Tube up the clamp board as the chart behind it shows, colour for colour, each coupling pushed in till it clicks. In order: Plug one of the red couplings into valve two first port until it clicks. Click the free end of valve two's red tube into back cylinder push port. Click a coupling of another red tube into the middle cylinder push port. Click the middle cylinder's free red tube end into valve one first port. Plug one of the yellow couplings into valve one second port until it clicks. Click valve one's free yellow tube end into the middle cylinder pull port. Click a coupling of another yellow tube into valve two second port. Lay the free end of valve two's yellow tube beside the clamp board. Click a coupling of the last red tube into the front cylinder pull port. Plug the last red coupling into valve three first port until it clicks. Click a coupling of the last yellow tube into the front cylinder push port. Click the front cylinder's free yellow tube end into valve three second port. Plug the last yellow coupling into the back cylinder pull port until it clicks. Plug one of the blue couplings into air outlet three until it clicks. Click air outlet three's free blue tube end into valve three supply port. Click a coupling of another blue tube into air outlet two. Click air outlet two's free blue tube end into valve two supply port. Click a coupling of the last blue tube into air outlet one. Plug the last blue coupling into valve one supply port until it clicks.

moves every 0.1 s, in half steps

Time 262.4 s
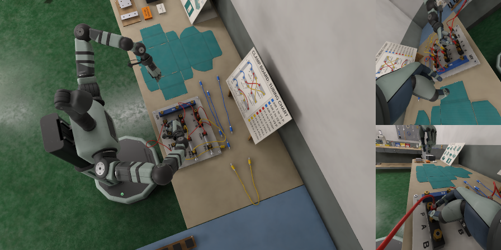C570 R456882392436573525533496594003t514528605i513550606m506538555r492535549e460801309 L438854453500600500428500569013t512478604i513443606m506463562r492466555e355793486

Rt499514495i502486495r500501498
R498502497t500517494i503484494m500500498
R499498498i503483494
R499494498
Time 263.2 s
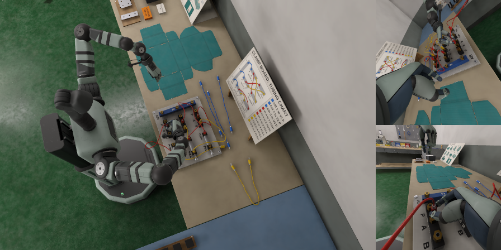C570 R456880392436573525533497594003t511529605i514550606m506538553r492536547e459800309 L438854453500600500428500569013t512478604i513443606m506463562r492466555e355793486

Rt502509497
hold
hold
R499500498496500505500
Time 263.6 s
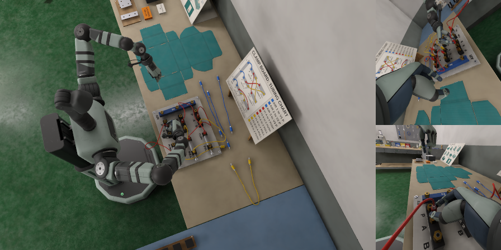C570 R456880392436573525533496594003t511528605i513550606m506538554r492536548e459800309 L438854453500600500428500569013t512478604i513443606m506463562r492466555e355793486

R500500500489500512500
R501500502489500512500
R500502500
R499506498
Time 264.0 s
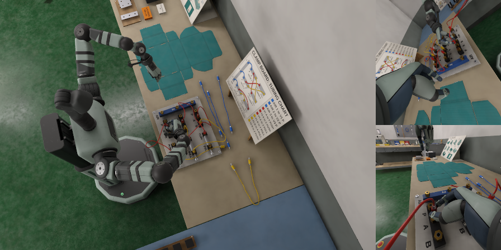C570 R456880392431570521533505594003t511528604i513550606m506538554r492536548e460800311 L438854454500600500428500569013t512478604i513443606m506463562r492466555e355793486

R498508497
R498508497
R499510498t502512497i501490497m500500501
R499510498t502513496i502489496m499500500
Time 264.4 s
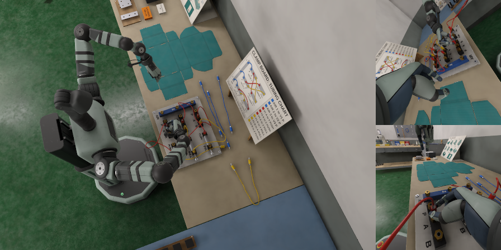C570 R456881392431569521533504594003t512528605i513549606m506538554r492536548e460801311 L438853453500600500428500569013t512478604i513443606m506463562r492466555e355793486

Rt501515496i502487496m500500499r500500499
Rt500516495i502486495
Ri502484495
Rt500517494i503483494
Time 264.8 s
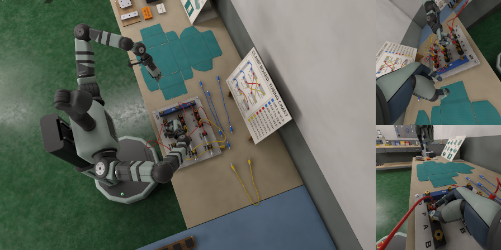C570 R456881393431569521533504594002t514529605i513550606m506538553r492536547e460801311 L438854453500600500428500569013t512478604i513443606m506463562r492466555e355793486

R499502496
R501496497500500500500
R499492498e500504493
R497490499
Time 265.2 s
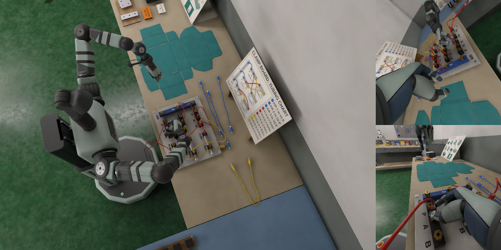C570 R456881392431569521533504594002t511529605i515549607m506538553r492536547e460801310 L438854453500600500428500569013t512478604i513443606m506463562r492466555e355793486

R497492499t503512496i501487495
Rt504508498i500491497
Rm500500501r500500501
Rt503509498
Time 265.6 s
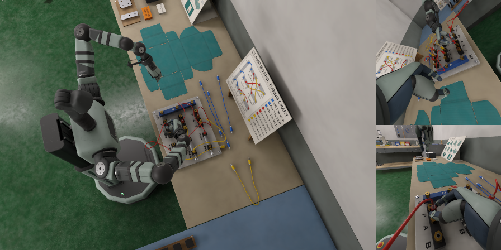C570 R456880393431569521533504594003t511528605i514550607m506538553r492536547e460801310 L438853453500600500428500569013t512478604i513443606m506463562r492466555e355793486

hold
hold
hold
hold
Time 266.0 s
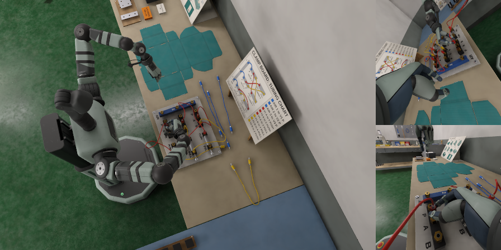C570 R456880393431569521533504594003t512528605i514550606m506538554r492536548e460801310 L438854453500600500428500569013t512478604i513443606m506463562r492466555e355793486

R498498494499500503500
R498500494499500506500
R499504496
R499506498
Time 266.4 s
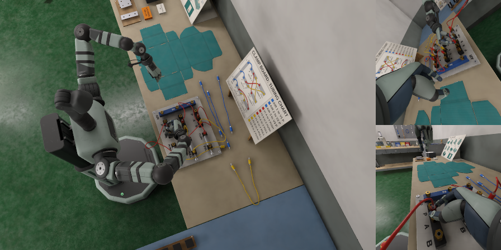C570 R456881392429568521533505594003t512528605i514550606m506538554r492536548e460802310 L438854453500600500428500569013t512478604i513443606m506463562r492466555e355793486

R499506498
R499506498
R499506498
R499506498
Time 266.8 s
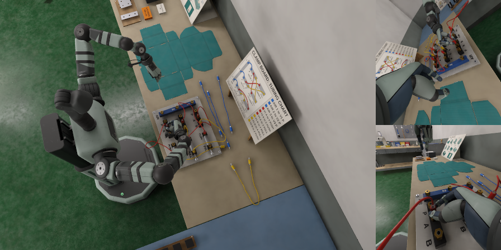C570 R456882392429568521533505594003t513528605i514550606m506538554r492536548e460802310 L438854453500600500428500569013t512478604i513443606m506463562r492466555e355793486

hold
Rt501512496i501490496
Rt501513496i501488496
Rt501515495i502487496r500500499
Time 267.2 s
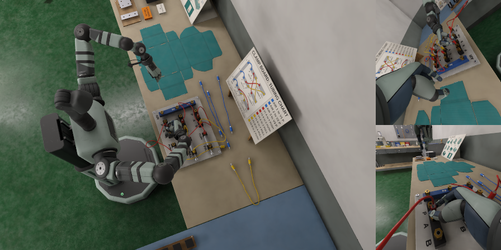C570 R456882392429568521533505594003t514529605i513550606m506538554r492536548e461803310 L438854453500600500428500569013t512478604i513443606m506463562r492466555e355793486

Rt501515495i503485495m500500499
R497504495500504500500t501520492i503480492
R496504493500512500500t502526489i504474488
R497506492500520500500t502526488i502474487
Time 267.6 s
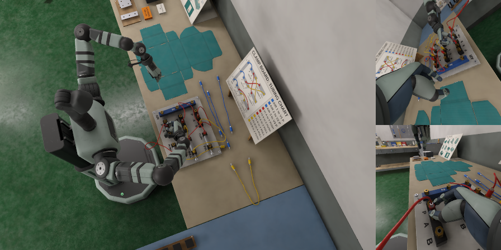C570 R456883391431568525538505592001t513529605i518549607m506538553r492536547e460803309 L438854453500600500428500569013t512478604i513443606m506463562r492466555e355793486

R497506495501524502500i498474487
R497510495498524501500i502474487
R497514492498524501500
R499514491498520501500
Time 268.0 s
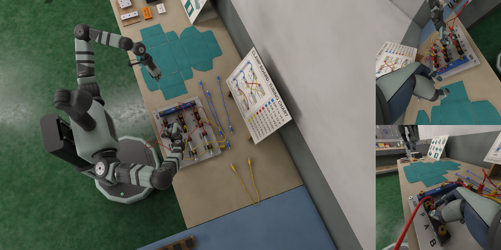C570 R456883391436567537554505584001t513530605i514549606m506538553r492536547e459803304 L438854454500600500428500569013t512478604i513443606m506463562r492466555e355793486

hold
hold
hold
R497508495
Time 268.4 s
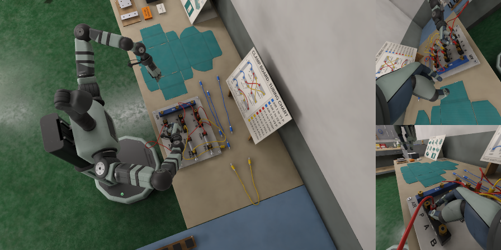C570 R456883391436567539556505583001t513530605i514549606m506538553r492536547e459803303 L438854453500600500428500569013t512478604i513443606m506463562r492466555e355793486

Rt502521492i503479491
R498504497500500500500t501508498i501491498
R498500497t500499500i501500500
R499494498489500502500i501500500
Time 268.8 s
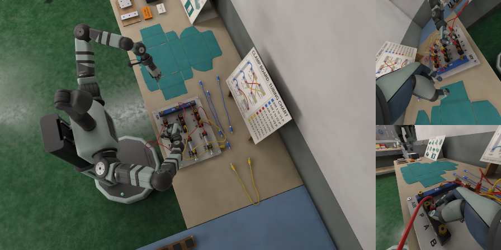C570 R456883391436567538556506583004t513528605i514551607m506538553r492536547e459803303 L438854453500600500428500569013t512478604i513443606m506463562r492466555e355793486

R497486499474500505500t500499500i500500499
R498474504457498511500i500500499
R499464506445498514500t500498499i500502499
R499466503439500513500t500495499i499506499m500499502r500499502
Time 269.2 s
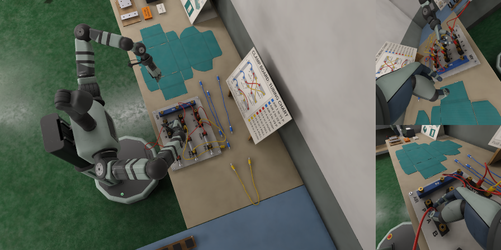C570 R456877391430570515553537576006t513527605i514552606m506538553r492536547e455790313 L438853453500600500428500569013t512478604i513443606m506463562r492466555e355793486

R499474498442500514500t500493499i499507499m500500505r500499504
R499484498457500511500t500495500i499504500m500500505r500499504
R499492498473500506500t500498500i499501500m500500505r500499505
R499498496487500502500m499500505r500499504
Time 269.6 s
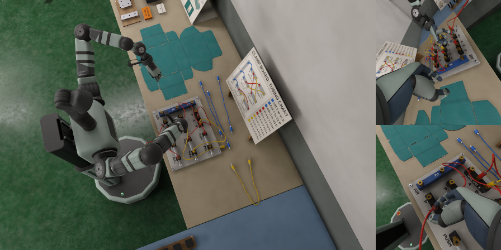C570 R456874391425566495550561561014t513521604i513558606m506537559r492534552e450783326 L438854454500600500428500569013t512478604i513443606m506463562r492466555e355793486

Rm500500502r500499504
R498498497500500500500m500500502
hold
R499500498
Rm500500501
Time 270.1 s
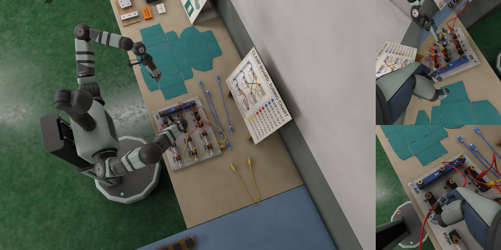C570 R456874391425566495550561561013t513521604i513558606m506537561r492534555e450783327 L438854453500600500428500569013t512478604i513443606m506463562r492466555e355793486

R497500495
R495500492
R495500492
R497504495
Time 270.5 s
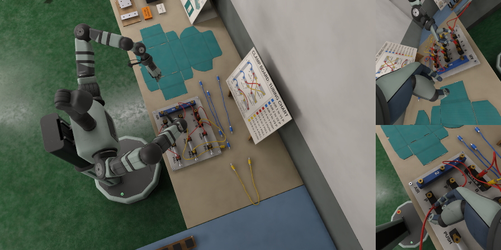C570 R456874390425566495550561561013t513521604i513558606m506537562r492534555e450783326 L438854454500600500428500569013t512478604i513443606m506463562r492466555e355793486

R499510498
R501512502i500499500
R502514503
R501514504
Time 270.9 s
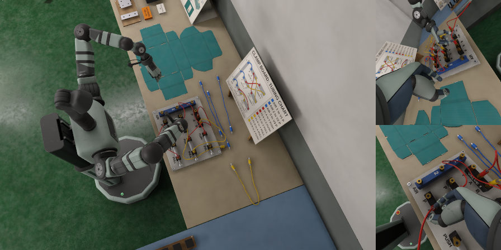C570 R456877391425567495551561561010t513521604i514550604m506537562r492534555e451784328 L438854453500600500428500569013t512478604i513443606m506463562r492466555e355793486

R499514503i499506501
R498512501i499510502
R497512499i498514503
R496512498i498516503
